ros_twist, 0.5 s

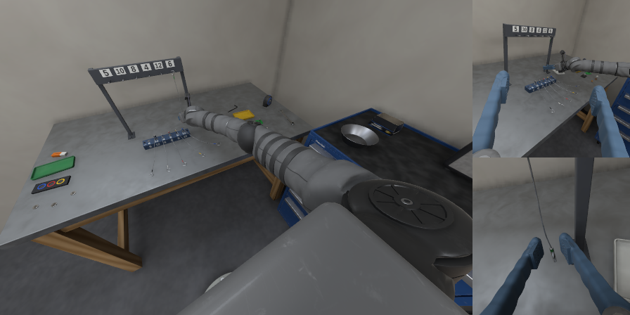R 929 -216 67, 90 -1 -44, -1 -100 0, 26. L 513 317 323, 61 -79 -9, -79 -61 0, 124. Camera 87 -42 566, 58 -36 -73, -53 -85 0

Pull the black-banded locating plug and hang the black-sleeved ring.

right_twist: {linear: {x: -0.031, y: 0.001, z: 0.011}, angular: {x: 0.00, y: 0.00, z: 0.00}}
right_gripper: {position: 0.026}
left_twist: {linear: {x: 0.000, y: 0.000, z: 0.000}, angular: {x: 0.00, y: 0.00, z: 0.00}}
left_gripper: {position: 0.124}
